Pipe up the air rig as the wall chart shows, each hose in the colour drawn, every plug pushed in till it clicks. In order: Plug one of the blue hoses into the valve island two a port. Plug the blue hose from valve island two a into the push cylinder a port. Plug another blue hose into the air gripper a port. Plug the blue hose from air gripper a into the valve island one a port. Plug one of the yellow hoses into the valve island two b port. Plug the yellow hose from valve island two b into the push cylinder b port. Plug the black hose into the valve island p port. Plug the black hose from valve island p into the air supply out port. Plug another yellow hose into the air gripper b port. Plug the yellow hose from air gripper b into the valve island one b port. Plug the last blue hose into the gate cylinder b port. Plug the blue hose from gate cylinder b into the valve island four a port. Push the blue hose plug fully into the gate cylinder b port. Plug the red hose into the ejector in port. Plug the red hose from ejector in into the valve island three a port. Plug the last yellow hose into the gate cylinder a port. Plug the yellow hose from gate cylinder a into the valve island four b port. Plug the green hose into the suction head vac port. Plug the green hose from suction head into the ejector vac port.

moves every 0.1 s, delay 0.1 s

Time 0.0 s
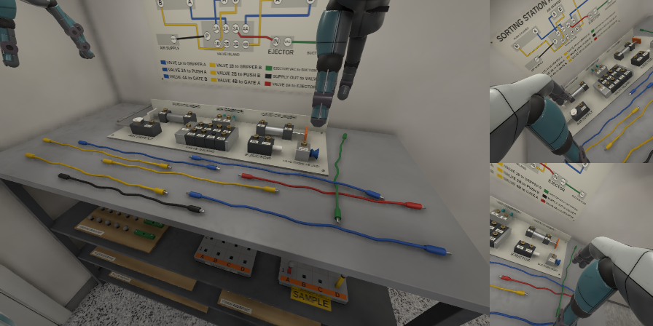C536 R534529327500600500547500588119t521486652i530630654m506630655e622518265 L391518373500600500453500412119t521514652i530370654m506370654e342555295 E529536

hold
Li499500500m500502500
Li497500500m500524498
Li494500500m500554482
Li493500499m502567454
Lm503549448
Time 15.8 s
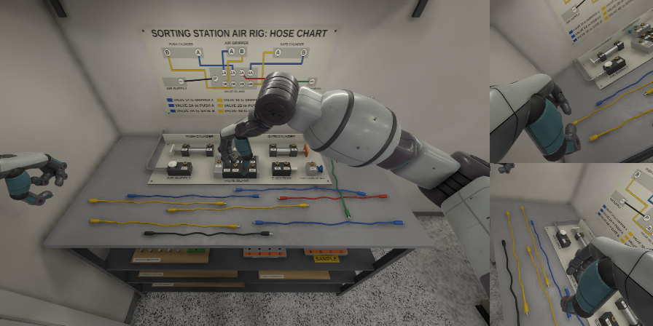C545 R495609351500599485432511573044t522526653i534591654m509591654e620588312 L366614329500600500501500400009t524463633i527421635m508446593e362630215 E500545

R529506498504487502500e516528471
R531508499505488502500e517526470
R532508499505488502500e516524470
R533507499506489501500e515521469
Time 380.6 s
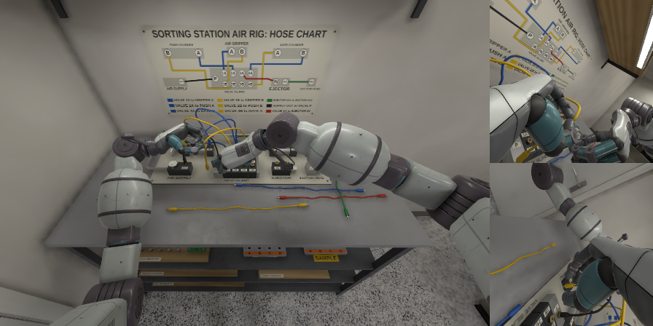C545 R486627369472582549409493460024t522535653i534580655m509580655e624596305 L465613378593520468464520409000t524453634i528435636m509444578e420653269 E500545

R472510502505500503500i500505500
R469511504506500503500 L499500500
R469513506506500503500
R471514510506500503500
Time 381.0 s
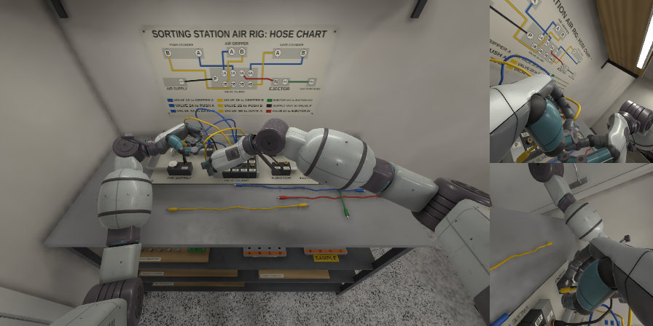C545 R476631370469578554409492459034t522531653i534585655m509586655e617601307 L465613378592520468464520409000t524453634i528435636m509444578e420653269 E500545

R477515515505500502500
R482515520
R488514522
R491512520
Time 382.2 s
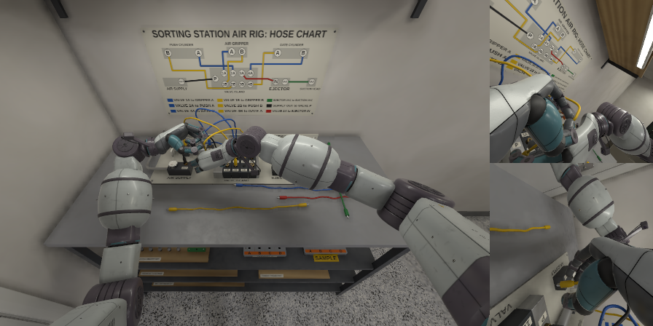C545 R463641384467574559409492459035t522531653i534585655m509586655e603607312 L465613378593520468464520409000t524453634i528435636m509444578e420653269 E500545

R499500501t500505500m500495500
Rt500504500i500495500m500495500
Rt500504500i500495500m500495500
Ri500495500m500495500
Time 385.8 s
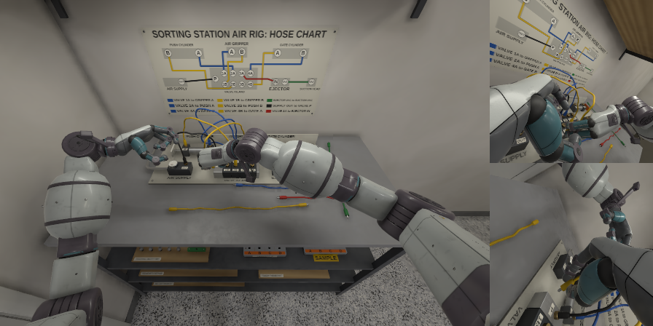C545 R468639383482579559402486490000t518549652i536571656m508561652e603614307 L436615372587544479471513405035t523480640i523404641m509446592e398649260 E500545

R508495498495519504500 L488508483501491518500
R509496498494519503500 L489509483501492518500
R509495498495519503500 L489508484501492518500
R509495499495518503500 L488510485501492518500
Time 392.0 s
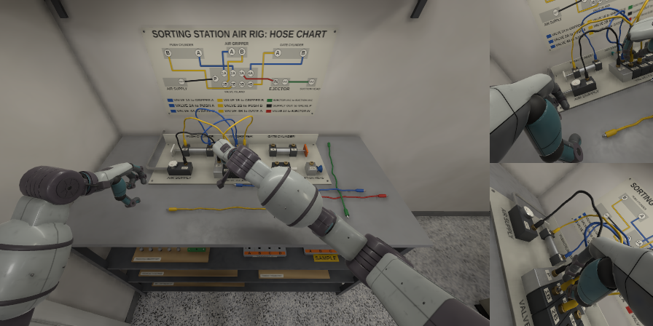C545 R482646397509586551437465570000t518549652i536571656m508562652e586639290 L409642350526596507506506400035t523480640i523404641m509446592e378644220 E500545

R501506501
R500508500
hold
hold
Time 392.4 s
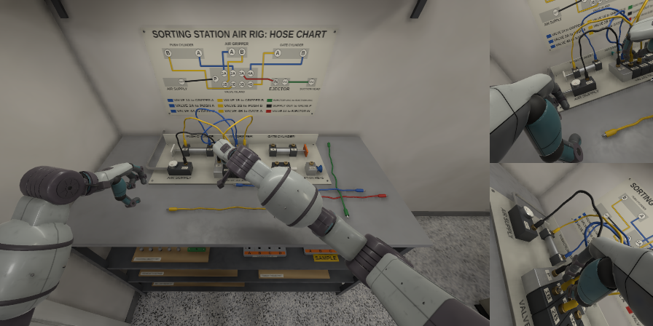C545 R482646398508586551437465570000t518550651i536571656m508562652e586640291 L409642350526596507506506400035t523480640i523404641m509446592e378644220 E500545

hold
R502503501
R502499501
R501499500
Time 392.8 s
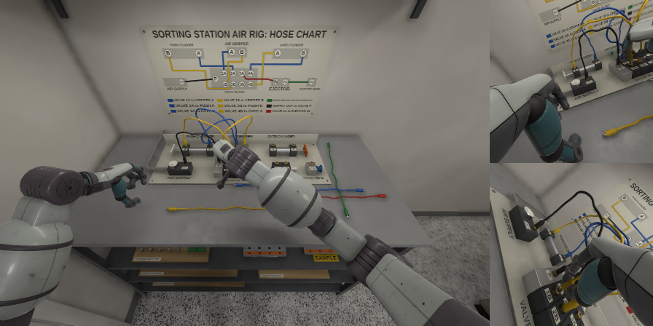C545 R482646397508586551437465570000t518550651i536571656m508562652e586640290 L409642350526596507506505400035t523480640i523404641m509446592e378644220 E500545

R499500499
R499502498
R500504499
R500506500
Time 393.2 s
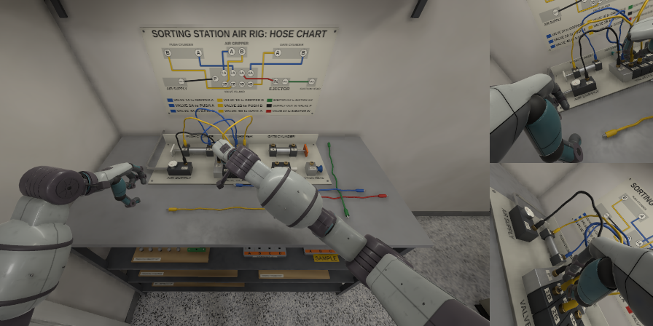C545 R482646397509586551437465570000t518549651i536571656m508562652e586640290 L409642350526596507506506400035t523480640i523404641m509446592e378644220 E500545

R500507500
hold
R501507500
hold
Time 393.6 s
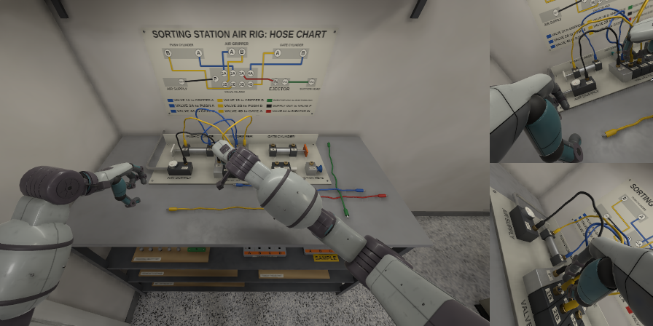C545 R481646397509585551437465569000t518550651i536571656m508562652e586640290 L409642350526596507506506400035t523480640i523404641m509446592e378644220 E500545

hold
R501503501
R501499501
R500499501
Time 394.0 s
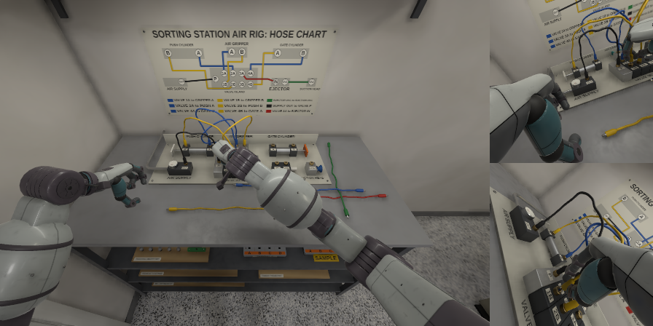C545 R481646397509585551437465570000t518550651i536571656m508562652e586640290 L409642350526596507506506400035t523480640i523404641m509446592e378644220 E500545

hold
R499502500
R499504499
R499506499
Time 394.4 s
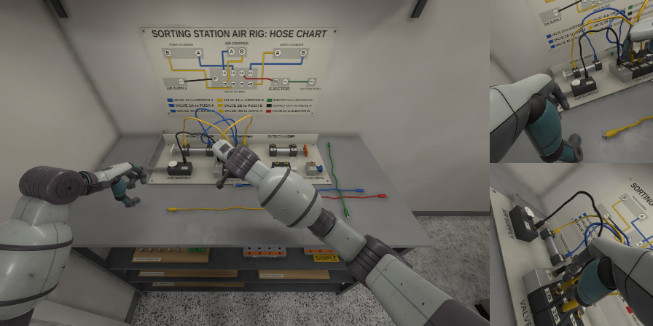C545 R481646397509586551437465570000t518550651i536571656m508562652e586640290 L409642350526596507506506400035t523480640i523404641m509446592e378644220 E500545

R500507500
hold
hold
R501503501
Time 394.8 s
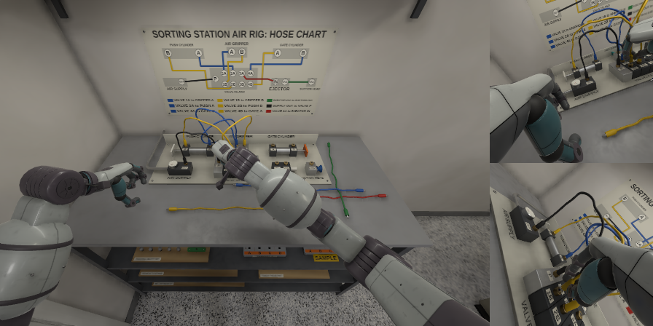C545 R481647397509585551437465569000t518550651i536571656m508562652e585640290 L409642350526596507506506400035t523480640i523404641m509446592e378644220 E500545

R501500501499500501500
R502500501499500504500
R502501501500500507500
R502500500
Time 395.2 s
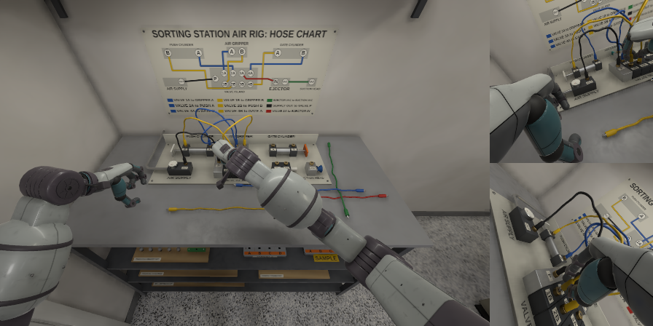C545 R481646396507586550438464570000t518550651i536571656m508562652e586640289 L409642349526596507506506400035t523480640i523404641m509446592e378644220 E500545

hold
R500500500500500501500
hold
hold
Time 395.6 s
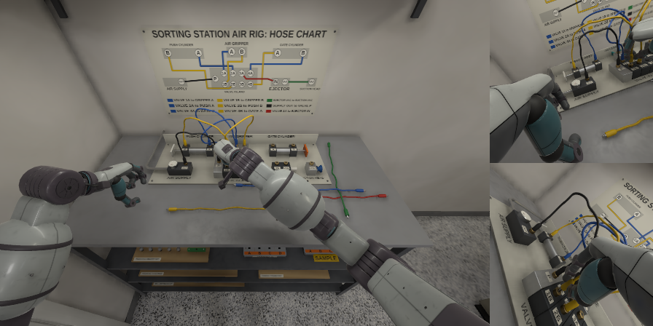C545 R482646397503586551440461570000t518550651i536571656m508562652e587641288 L409642350526596507506506400035t523480640i523404641m509446592e378644220 E500545

hold
hold
hold
hold
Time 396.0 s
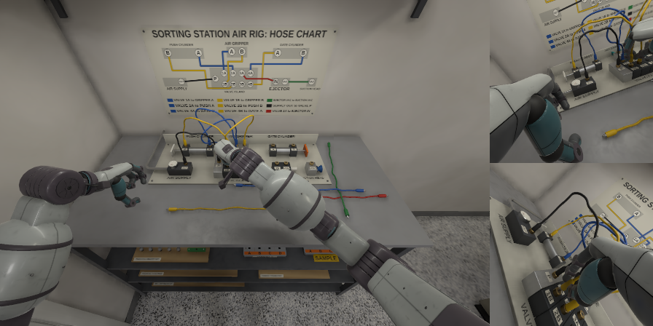C545 R482646397502586551440461570000t518550651i536571656m508562652e587641287 L409642350526596507506506400035t523480640i523404641m509446592e378644220 E500545

hold
hold
hold
hold
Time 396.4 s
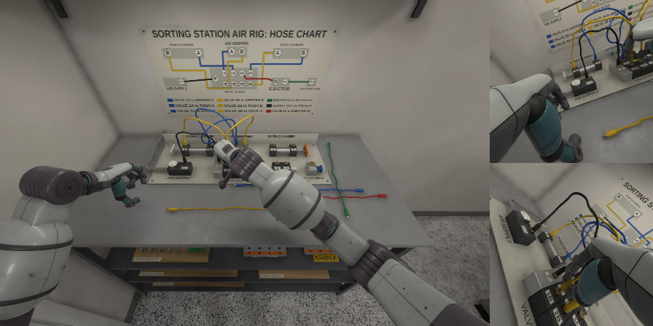C545 R482646397502586551440461570000t518550651i536571656m508562652e587641287 L409642350526596507506506400035t523480640i523404641m509446592e378644220 E500545

hold
hold
hold
hold
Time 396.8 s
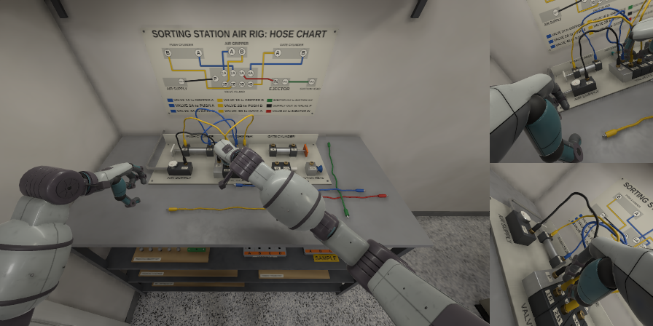C545 R482646397502586551440461570000t518550651i536571656m508562652e587641287 L409642350526596507506506400035t523480640i523404641m509446592e378644220 E500545

hold
hold
hold
hold
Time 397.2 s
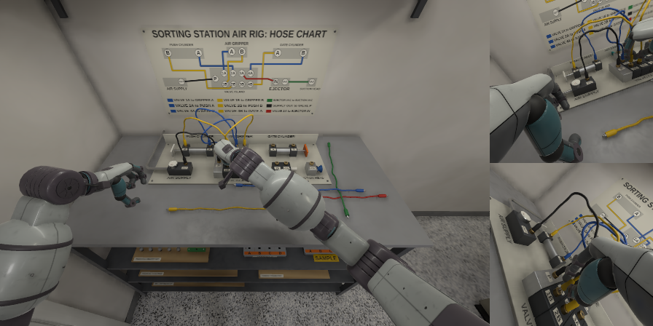C545 R482646397502586551440461570000t518550651i536571656m508562652e587641287 L409642350526596507506506400035t523480640i523404641m509446592e378644220 E500545

hold
hold
hold
hold
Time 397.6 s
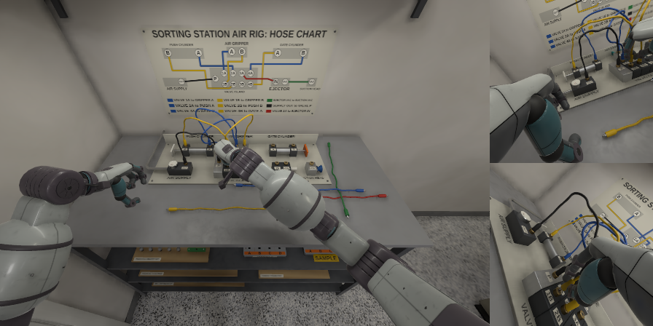C545 R482646397502586551440461570000t518550651i536571656m508562652e587641287 L409642350526596507506506400035t523480640i523404641m509446592e378644220 E500545

hold
hold
hold
hold
hold
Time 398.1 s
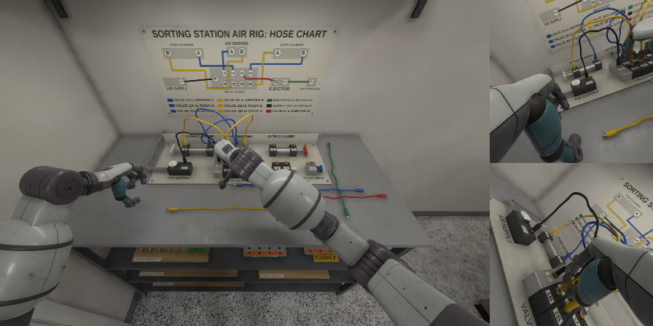C545 R482646397502586551440461570000t518550651i536571656m508562652e587641287 L409642350526596507506506400035t523480640i523404641m509446592e378644220 E500545

hold
hold
hold
hold
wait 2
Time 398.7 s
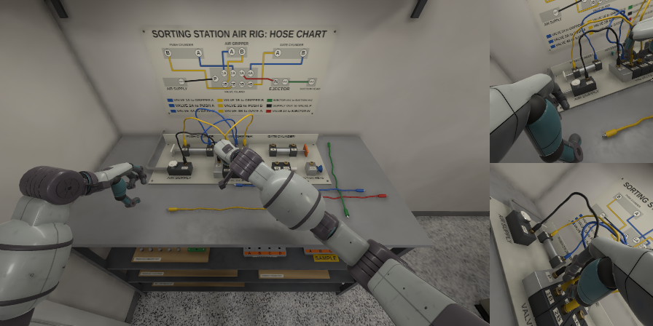C545 R482646397502586551440461570000t518550651i536571656m508562652e587641287 L409642350526596507506506400035t523480640i523404641m509446592e378644220 E500545

hold
R500502500
R500503500
R500505500
R500507501
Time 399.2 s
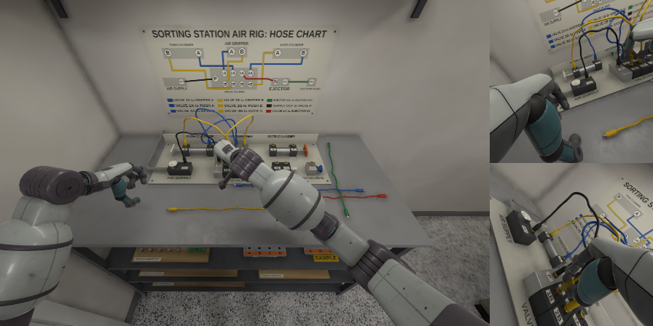C545 R482647397502586551440461570000t518550651i536571656m508562652e587641287 L409642350526596507506506400035t523480640i523404641m509446592e378644220 E500545

hold
hold
hold
R501505499502500500500t507525490i495482493m499491495
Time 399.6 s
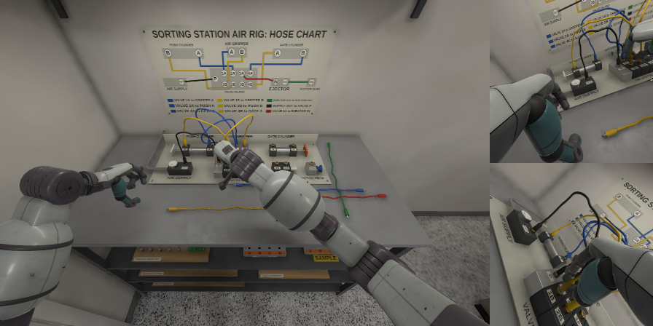C545 R481647397502586551440460570000t518550651i536571656m508562652e587642287 L409642350526596507506506400035t523480640i523404641m509446592e378644220 E500545

R501506498505500501500t507526489i495481492m499490495
R501507498504500502500t507526489
R502509499502500503500
R502511501
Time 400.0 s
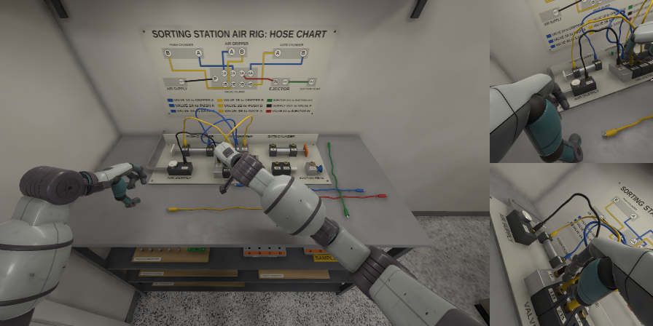C545 R482648396501584555441456568000t518551651i537570656m507562652e587644284 L409642350526596507506506400035t523480640i523404641m509446592e378644220 E500545

R502513501499500502500
R502514501499500502500
R502515502499500502500
R501514502e502501497
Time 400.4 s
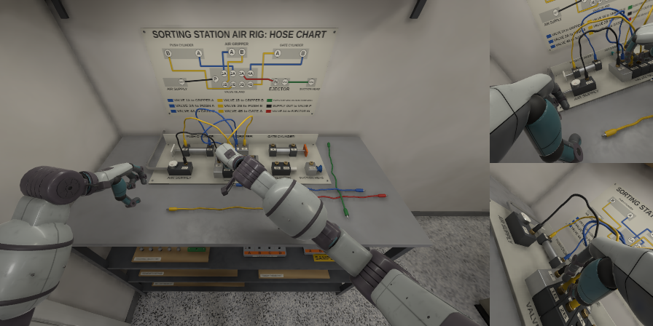C545 R482649396497583556442453567000t517552651i537570655m507563652e588645282 L409642350526596507506506400035t523480640i523404641m509446592e378644221 E500545

hold
hold
hold
R500505502i494483493
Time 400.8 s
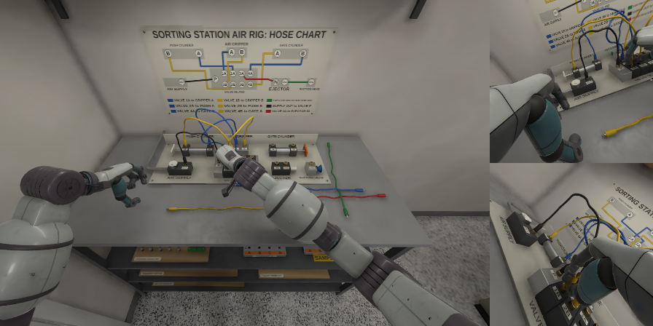C545 R482651396496583556443452567000t518552651i537569655m507563653e589645282 L409642350526596507506506400035t523480640i523404641m509446592e378644221 E500545

R499501501t506515494i495489495m501495496
R498500501t505498500i497500498m501507500
Rt504486502i498509500m501515502
Rt504483503i499509500m501516503
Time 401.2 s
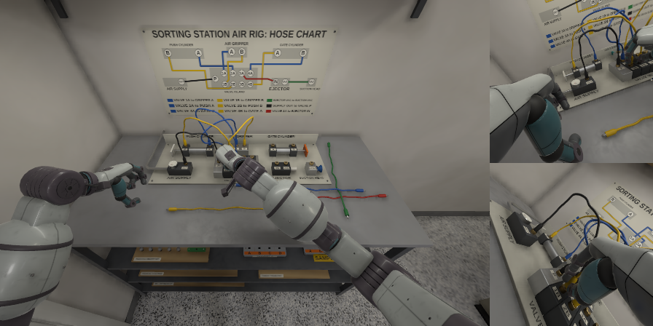C545 R482650395497583555443453567000t518552651i536571655m508564652e589645281 L409642350526596507506505400035t523480640i523404641m509446592e378644220 E500545

Rt502484503i499507500m501516503
Rt500494501i498504500m501509501
Ri499501500m500501500
R500499502498500498500t499502500i499499500m500498500
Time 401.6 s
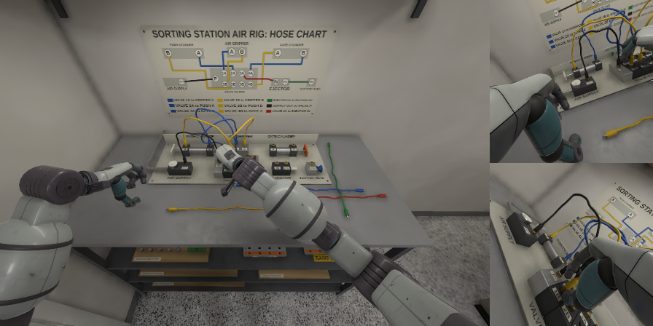C545 R481650396497583555443453567026t522535654i534580655m509582655e588645282 L409642350526596507506506400035t523480640i523404641m509446592e378644220 E500545

R499497504495500495500m500497500
R498493506492500491500t500501500
R497493506490500489500
R497491506489500488500
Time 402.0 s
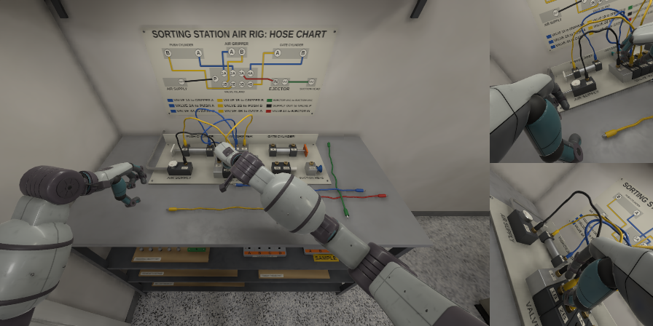C545 R481649397503586550440461570023t521537654i533579655m509580655e587641287 L409642350526596507506506400035t523480640i523404641m509446592e377644220 E500545

R498492504489500488500
R499495502493500492500
hold
hold
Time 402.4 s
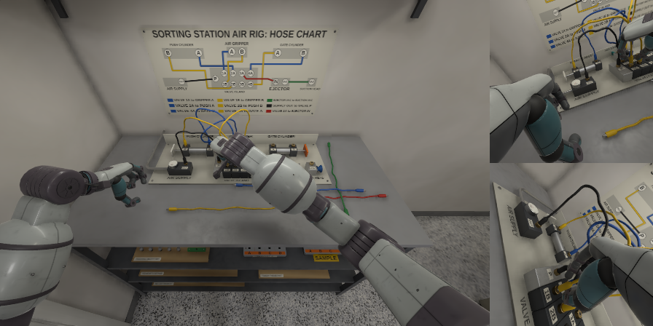C545 R481646398516591539435480573022t521537653i533579655m509580655e582634298 L409642350526596507506506400035t523480640i523404641m509446592e378644220 E500545

hold
R500500500
hold
hold
hold
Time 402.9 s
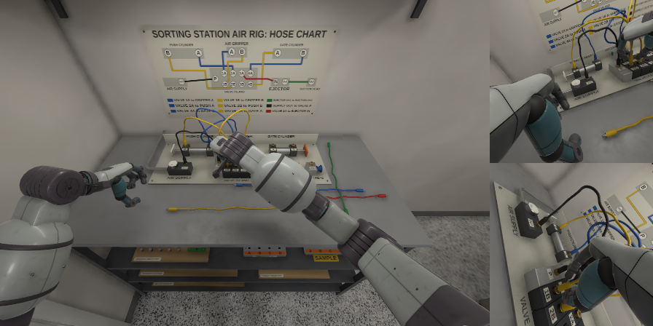C545 R481646398516591539435480574022t521537653i533579655m509580655e582634299 L409642350526596507506506400035t523480640i523404641m509446592e378644220 E500545

hold
Rt500503500i500497500m500497500
Rt500506500i500495500m500494500
Ri500495500
Rt500505500i500494500m500494500
Rt500505500i500494500m500494500
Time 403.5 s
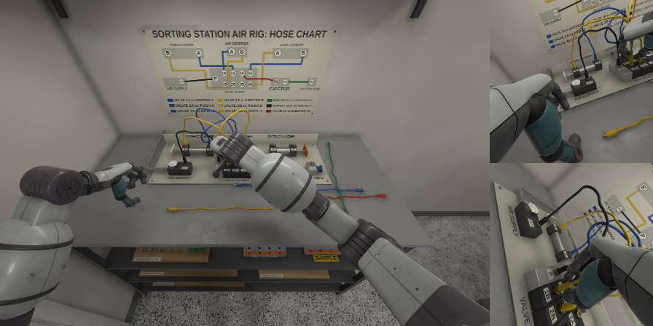C545 R481646398516591539435480574013t522541654i533575655m509575655e582634299 L409642350526596507506506400035t523480640i523404641m509446592e378644220 E500545

Rt500505500i500494500m500494500
Rt500500499i500499499m500494499
Rm500494499
Rm500494500
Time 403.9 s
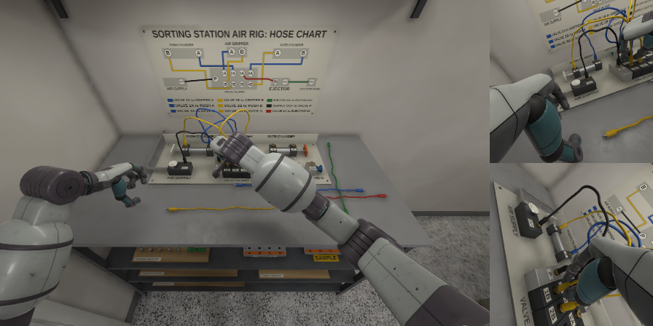C545 R481646398516591539435480574006t521544654i534572656m509568655e582634299 L409642350526596507506506400035t523480640i523404641m509446592e378644220 E500545

Rm500495500
Rt501507499i499496499m500499499
Rt502515496i499493498m499497497
Rt501513496
